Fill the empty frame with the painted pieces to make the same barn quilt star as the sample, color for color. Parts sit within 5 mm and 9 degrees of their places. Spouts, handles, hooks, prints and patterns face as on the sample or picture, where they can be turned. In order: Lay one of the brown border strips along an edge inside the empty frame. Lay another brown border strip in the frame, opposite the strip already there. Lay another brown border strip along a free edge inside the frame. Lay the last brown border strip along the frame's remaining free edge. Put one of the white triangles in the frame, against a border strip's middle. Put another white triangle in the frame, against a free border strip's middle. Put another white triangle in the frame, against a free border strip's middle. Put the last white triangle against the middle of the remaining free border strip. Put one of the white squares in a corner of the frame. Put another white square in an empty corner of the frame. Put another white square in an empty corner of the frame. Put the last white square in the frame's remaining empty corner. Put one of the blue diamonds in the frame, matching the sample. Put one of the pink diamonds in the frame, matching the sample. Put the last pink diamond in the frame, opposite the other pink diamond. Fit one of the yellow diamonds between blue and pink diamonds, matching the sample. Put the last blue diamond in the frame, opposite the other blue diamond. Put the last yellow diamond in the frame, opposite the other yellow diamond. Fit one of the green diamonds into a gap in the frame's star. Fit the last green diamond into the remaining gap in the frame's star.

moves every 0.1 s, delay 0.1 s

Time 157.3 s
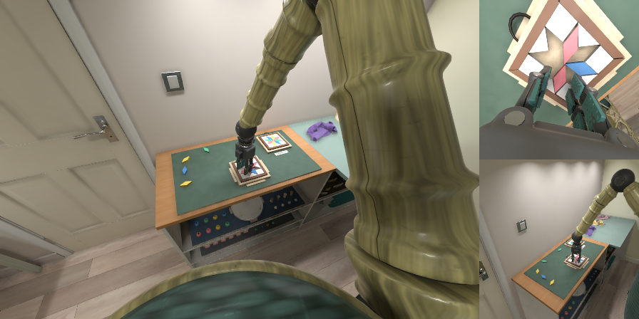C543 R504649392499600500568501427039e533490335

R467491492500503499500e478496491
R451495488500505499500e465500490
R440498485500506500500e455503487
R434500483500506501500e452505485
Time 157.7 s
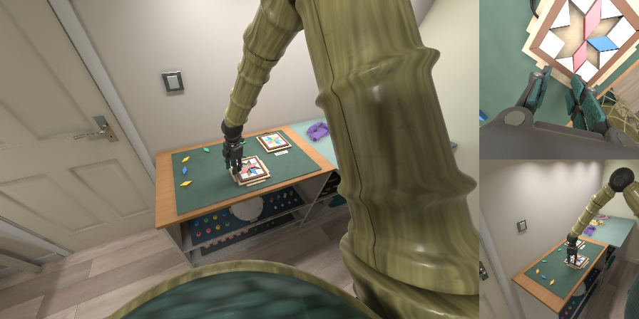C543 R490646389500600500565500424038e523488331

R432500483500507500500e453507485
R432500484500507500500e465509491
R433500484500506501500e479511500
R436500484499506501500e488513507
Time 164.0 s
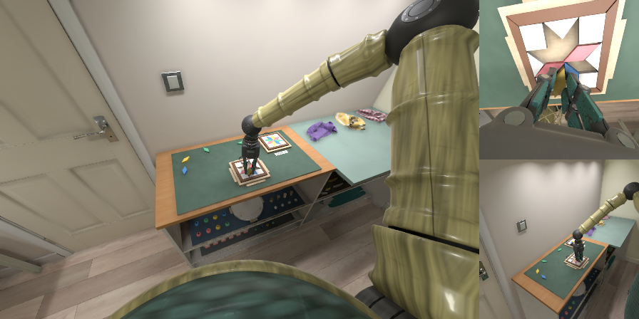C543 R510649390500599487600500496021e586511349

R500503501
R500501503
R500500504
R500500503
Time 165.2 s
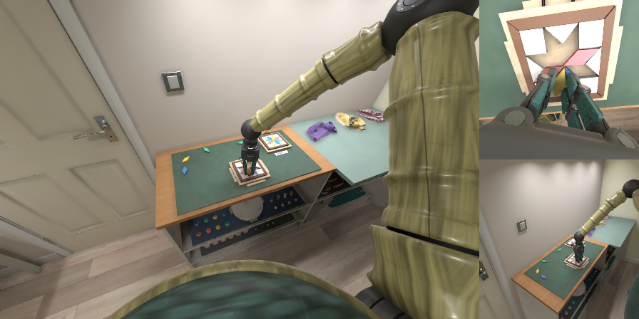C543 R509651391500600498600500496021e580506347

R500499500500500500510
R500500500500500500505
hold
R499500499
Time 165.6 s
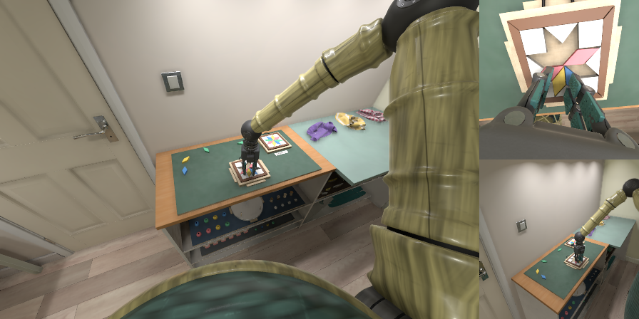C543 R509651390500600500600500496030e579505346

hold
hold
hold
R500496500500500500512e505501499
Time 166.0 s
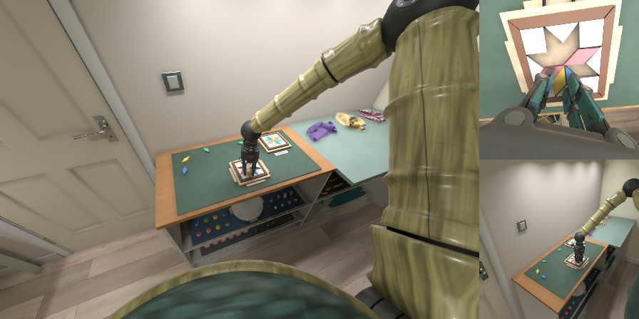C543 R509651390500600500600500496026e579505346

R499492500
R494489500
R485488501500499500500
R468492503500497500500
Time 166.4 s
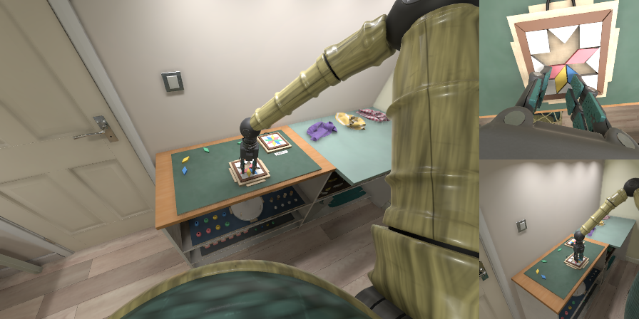C543 R507647390500600500600500496038e580504346

R453496504500496500500e468505511
R442499504500495500500e459509514
R435499506500495500500e453511514
R432499505500495500500e451513513
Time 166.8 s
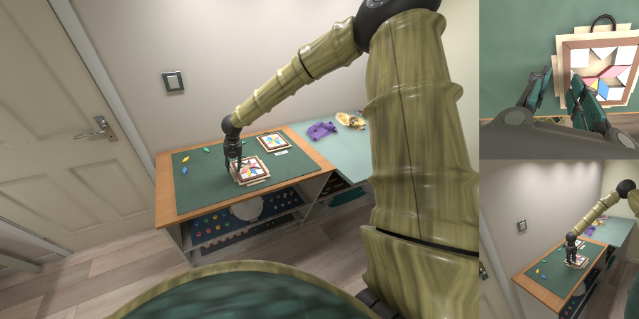C543 R486646392500600500600500503038e567506349

R432500505501495500500e451515511
R433500505501495501500e452517510
R433500506500495501500e452518508
R433500506500494501500e452520506
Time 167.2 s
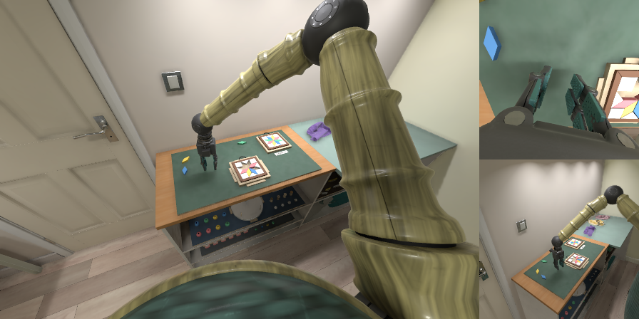C543 R457646394501600500599499510038e545512355

R435501505501494501500e453521504
R444502504501496501500e459520503
R455503504501497501500e467518502
R473506503
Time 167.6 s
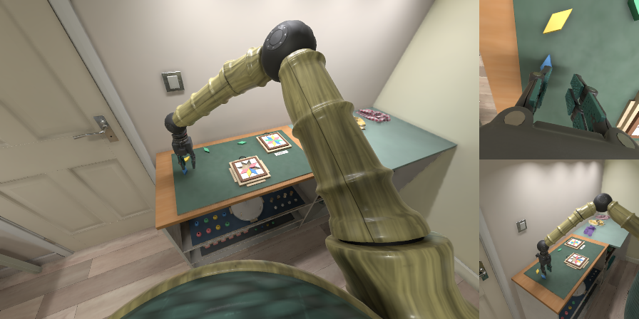C543 R430647396501600500598500517038e525522357

R487507502500499500500
R496506501
R500505500
R501503500501500501500
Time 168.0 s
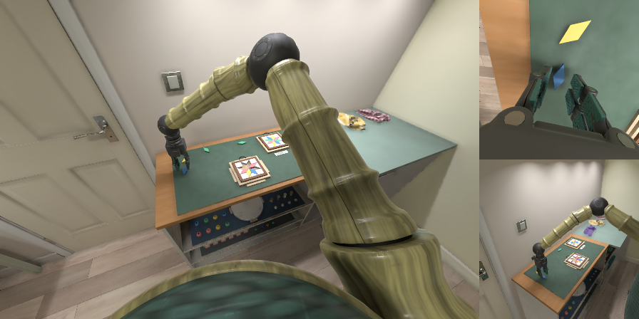C543 R424650397501600499598499519038e518527357

hold
hold
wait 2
R500504500500500500495
R500508500
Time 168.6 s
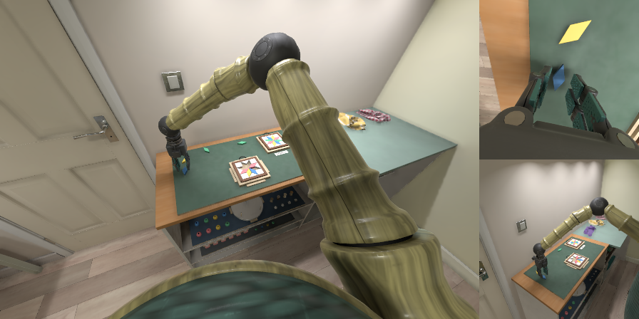C543 R424650397500600500598500519038e518526357

R500511500
R500511500
R500509499
R500506500
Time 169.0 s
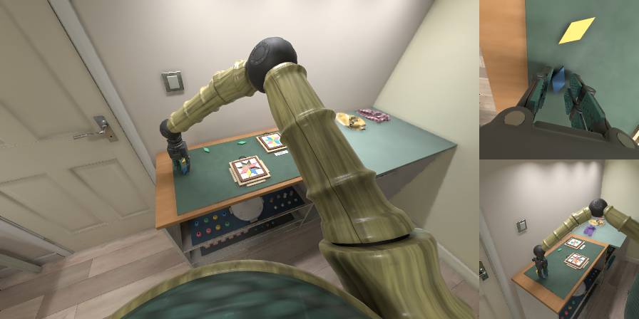C543 R424654397500600500598500519033e517529358

hold
hold
R500500500500500500484
hold
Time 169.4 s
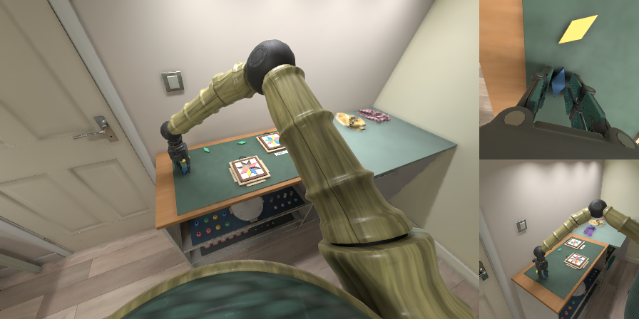C543 R424656397500600500598500519033e516530358

hold
hold
hold
hold
R499494499
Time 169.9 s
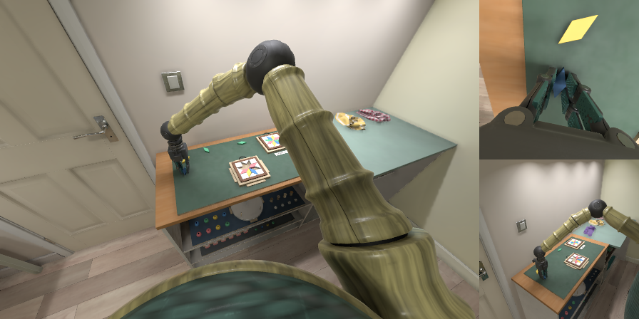C543 R424656397500600500598500519021e516530358

R500488499e504495499
R501482500e507493499
R504480500500499500500
R512481501500497500500
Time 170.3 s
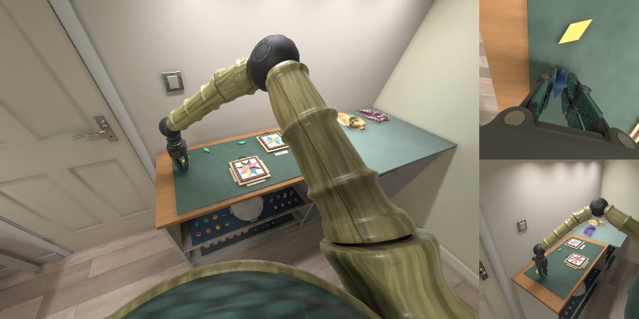C543 R425650397500600500598500519021e518527358

R523484501500495501500
R539490503501493501500e538486502
R553497505502490501500e549487503
R560499506502488502500e555489502
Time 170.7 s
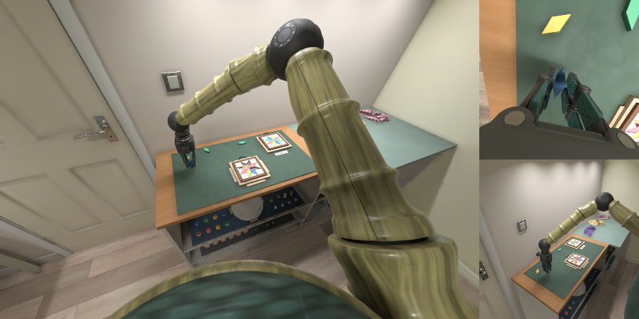C543 R435645398499600501597501526021e529521357

R562500505502488501500e557491500
R563500505502488501500e558493498
R563500505502487501500e558494495
R564500505503487501500e559496493
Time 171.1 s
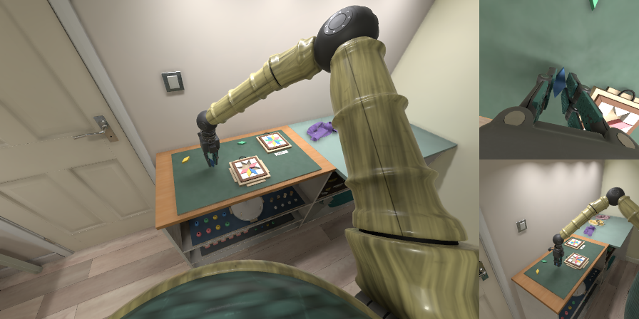C543 R465645401495600505589502546021e554516357

R563500505503488501500e559498491
R561500505502488500500e556500489
R555501504502489500500e552503488
R543502504502491500500e540504490
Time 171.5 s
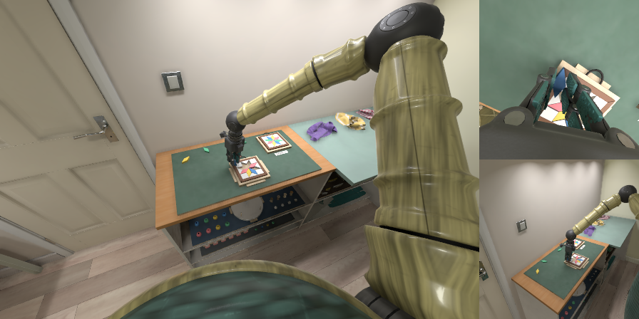C543 R492645403492599508579501562021e580515353

R529504502502494500500e526504494
R515506501501497499500e512504498
R505507501
R501506501
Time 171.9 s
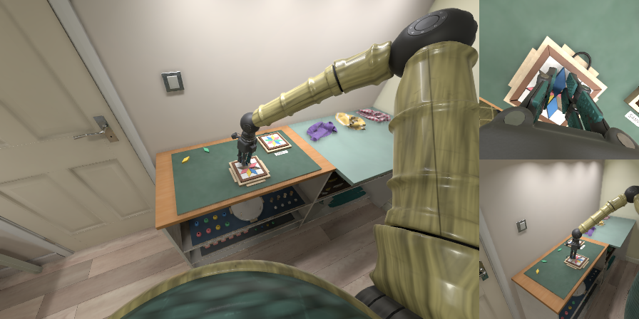C543 R503647404491599509573500568021e593517350

R500503500
R500501499
hold
hold
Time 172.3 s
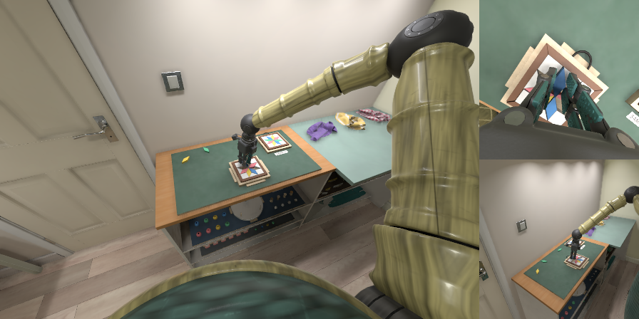C543 R504648404491599509574500568021e593518351

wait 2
R499500500
R499502500
R500503500500501500500
R500503500
R500502500
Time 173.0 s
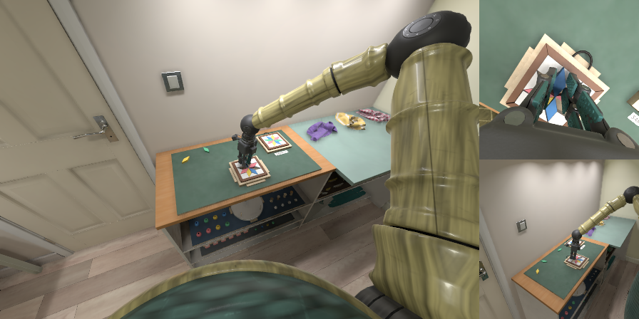C543 R504649404491599509574500567021e592518351

R501501499
R501500498
R501500498
R501501499
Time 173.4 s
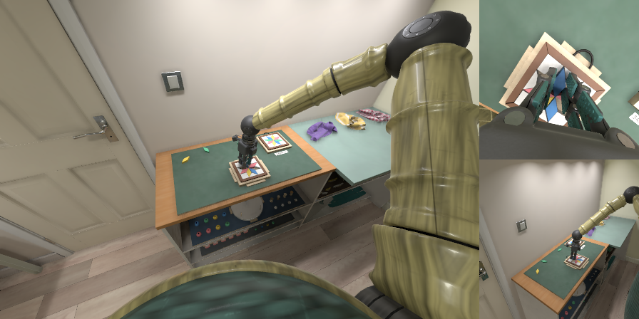C543 R504649404491599509574500567021e592518351

R500502500498500498500
R499502500496500497500
R498502501495500496500
R499501501495500495500
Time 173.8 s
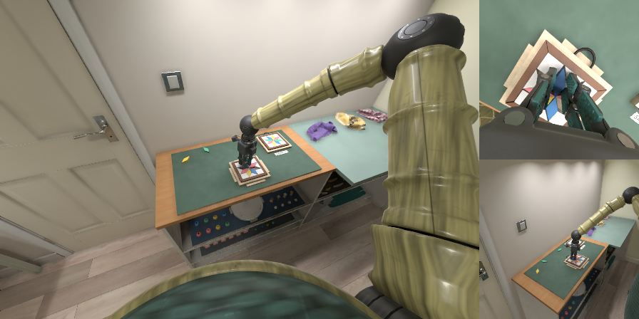C543 R504650404494600506574500567021e591519352

R499501501496500495500
R498501501497500497500
hold
R500500500500500500510
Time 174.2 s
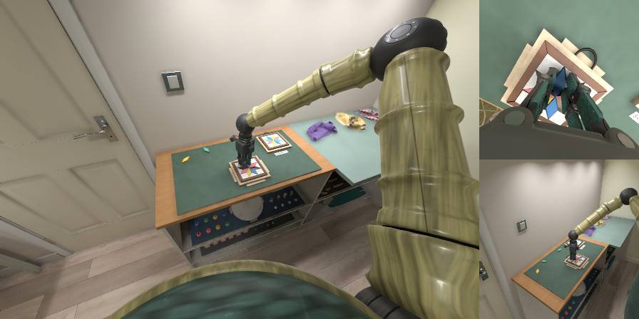C543 R504651404500600500574500567021e587521354

R500500499500500500505
hold
R500500500
hold
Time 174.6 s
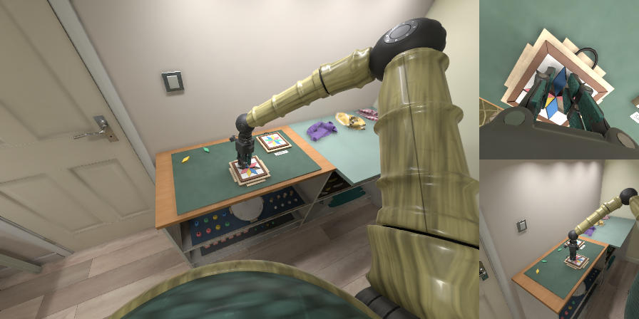C543 R504651404500600500574500567026e587521354

hold
hold
R499496500500500500512
R499492500
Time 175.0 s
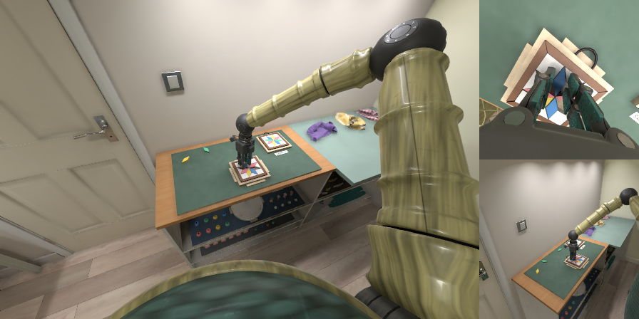C543 R504651404500600500574500567026e587521354

R494489501500503500500
R486488502500506500500e490496501
R469492505500512500500e474497506
R454496508500519500500e457498509
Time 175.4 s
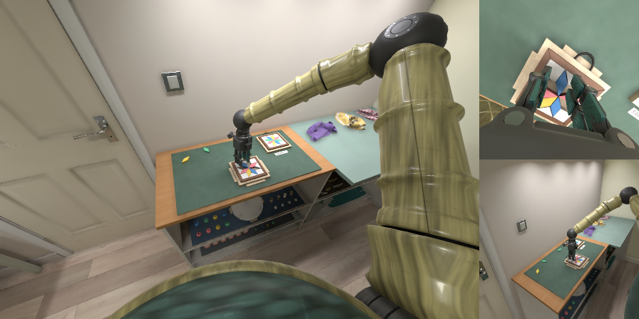C543 R501647405500600500577500564038e585519354

R442499510500524500500e444499510
R436499511500527500500e437500509
R433499511501529500500e434503507
R433500511501529500500e435506504
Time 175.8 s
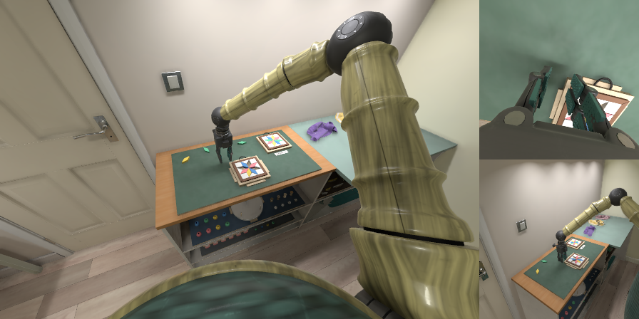C543 R474646409500600499596500529038e562518358

R433499511501528500500e436509502
R433499511500528501500
R434500511500528501500
R436500511501528500500e440517494
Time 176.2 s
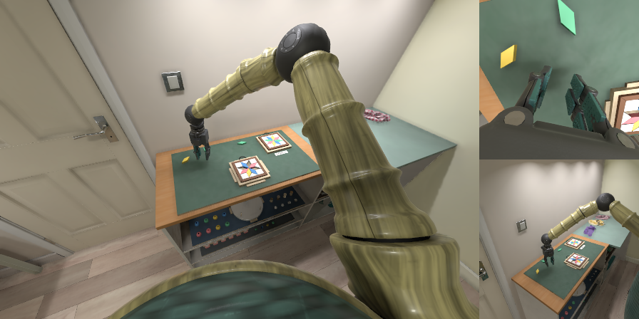C543 R444646414500600499599500486038e534523359

R444502509501524500500e449519494
R456504508501519501500e460518495
R474506505501512501500e475514497
R488507503501506501500
